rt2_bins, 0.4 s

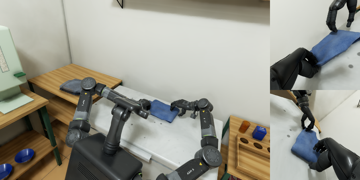R 698 -78 900, 19 33 -93, -3 94 33, 46, tips 15 17 124, 21 77 125, 4 78 125, -13 78 122, -28 80 109. L 610 102 869, 40 2 -92, -91 -3 -40, 7, tips 15 -38 122, 21 -60 125, 4 -61 124, -13 -57 122, -28 -59 109. Base. Camera -181 -325 1577, 70 49 -52, 60 -80 7

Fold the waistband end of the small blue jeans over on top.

0 128 128 128 128 128 128 134 128 128 128 128 128 128 128 128 128 128 128 128 128 128 128 128 128 131 128 123 126 255 128 126 128 128 129 128 128 129 128 128 129 128 128 130 128 128 128 128
